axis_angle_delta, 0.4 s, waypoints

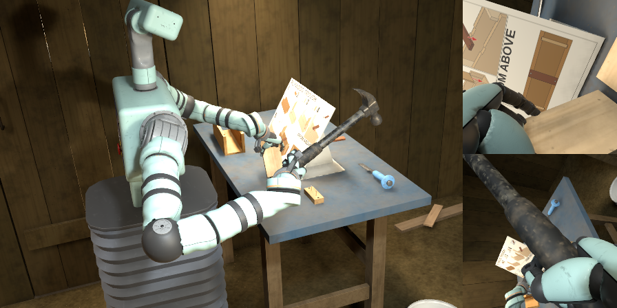R 321 -277 380, -3 95 32, 72 24 -65, 0, tips 33 56 80, 18 29 62, -2 29 60. L 470 335 92, -3 49 -87, -100 -6 0, 47, tips 14 1 104, 13 -79 105, 6 -38 52. Base. Camera -81 -1467 973, 19 89 -42, 97 -25 -8

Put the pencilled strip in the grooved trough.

right position: -0.1 0.0 0.1; rotation: -0.14 -0.99 0.00 2.0; thumb: -0.3 0.7 -0.4; index: 0.0 -0.2 -0.9; middle: -0.1 0.2 -0.9
left position: 0.2 -3.7 1.0; rotation: 1.00 0.07 0.00 22.7; gripper: 3.1; thumb: 0.1 -2.1 0.0; index: 0.0 2.2 0.0; middle: 0.0 0.0 0.0
base: 0.0 0.0 0.0
